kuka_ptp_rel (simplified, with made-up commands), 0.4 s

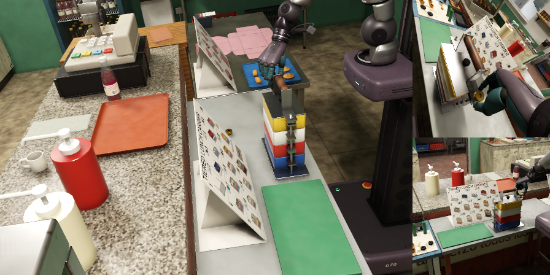R joints 22 9 21 125 52 28 -87, 441 74 250, 0 0 -100, 74 67 0, 18, tips 14 22 125, 16 66 125, 6 45 69, -10 42 62, -21 41 56. Torso joints 757. Base. Camera 688 1254 872, 1 -83 -56, -99 7 -13

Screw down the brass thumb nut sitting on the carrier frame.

GRIP(5.0)
SET_thumb({thumb_x -12.6, thumb_y 9.5, thumb_z -0.8})
SET_index({index_x 12.1, index_y -9.7, index_z -0.9})
